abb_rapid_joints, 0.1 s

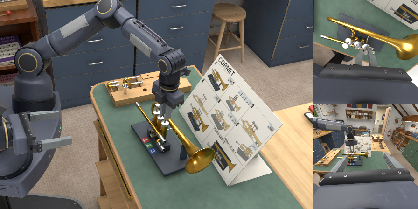R joints 39 -38 -15 137 65 72 59, 292 -264 398, 86 48 -15, 50 -86 13, 110. L joints 0 55 41 67 -50 84 90, 562 54 191, 0 0 -100, 72 -69 0, 15. Torso joints 575. Base. Camera 542 -982 1130, -1 76 -65, 99 7 7
T_ROB_R: MoveAbsJ [38.7,-38.1,-15.4,136.9,64.9,72.3,59.2], vmax, fine, tool0;
T_ROB_R: g_MoveTo 110.0;
T_ROB_L: MoveAbsJ [0.0,54.8,41.2,66.9,-50.3,83.7,89.7], vmax, fine, tool0;
T_ROB_L: g_MoveTo 15.4;
Set_torso [575.4];
Set_base [0.0,0.0,0.0];

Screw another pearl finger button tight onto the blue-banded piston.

T_ROB_R: MoveAbsJ [38.6,-37.9,-15.6,137.1,64.9,72.3,58.9], vmax, fine, tool0;
T_ROB_L: MoveAbsJ [2.2,56.3,46.1,67.2,-54.1,85.5,63.8], vmax, fine, tool0;
T_ROB_L: g_MoveTo 8.3;
Set_torso [576.8];
Set_base [0.0,0.1,0.0];
